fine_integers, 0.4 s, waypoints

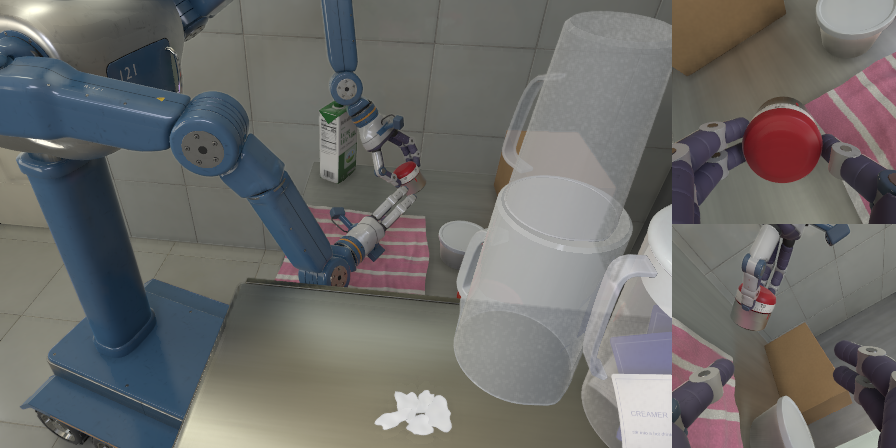R 605 164 108, 26 97 4, 44 -15 88, 82, tips 0 -50 145, 12 49 147, -12 49 146. L 579 318 104, 61 5 -79, -22 -95 -24, 53, tips 0 35 145, 12 -35 146, -12 -35 146. Camera 809 -658 717, -30 73 -61, 92 38 1
60522,16387,10821,-7527,-19292,-21427,8214,0,-5023,14537,1151,4902,14682,-1152,4900,14646,57906,31837,10422,-27965,4357,-9478,5274,0,3488,14476,1152,-3498,14625,-1151,-3496,14620

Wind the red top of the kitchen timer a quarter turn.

60666,16311,10901,-7526,-19289,-21430,8209,0,-5012,14542,1152,5056,14647,-1152,5027,14635,56895,35723,9922,-29755,1527,-7259,3803,0,17,13189,1151,-621,13826,-1151,-719,13904
